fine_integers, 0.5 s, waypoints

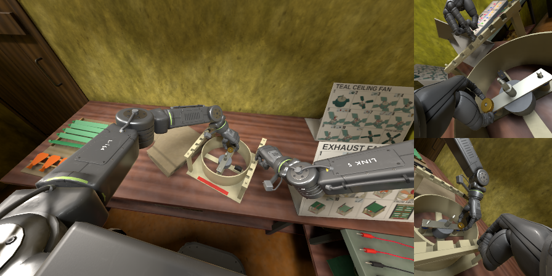R 466 -93 947, 30 18 -94, 82 45 35, 0, tips 18 37 68, 14 43 105, 5 37 63, -9 34 55, -19 32 50. L 558 13 861, 0 -3 -100, 10 99 -3, 17, tips 13 -20 103, 13 -62 105, 6 -37 53, -9 -36 48, -18 -35 44. Base. Head 14 49. Camera 126 18 1415, 64 16 -75, 24 -97 0
46571,-9315,94687,14861,25268,4633,0,1814,3724,6766,1402,4275,10528,527,3662,6277,-864,3374,5533,-1879,3241,5004,55833,1297,86103,1569,31319,-453,1728,1330,-1953,10339,1257,-6166,10485,574,-3717,5341,-889,-3604,4769,-1846,-3459,4384,0,0,0,2470,8499

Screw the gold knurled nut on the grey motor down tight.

46752,-9315,93833,14918,25318,4456,0,1817,3746,6849,1298,4895,10634,539,3673,6318,-847,3360,5601,-1912,3245,5060,55688,1273,86274,-9504,29756,-693,1952,1221,-1646,10384,1256,-6158,10485,474,-3651,6203,-878,-3357,5554,-1808,-3288,5004,6,1,0,2470,8499
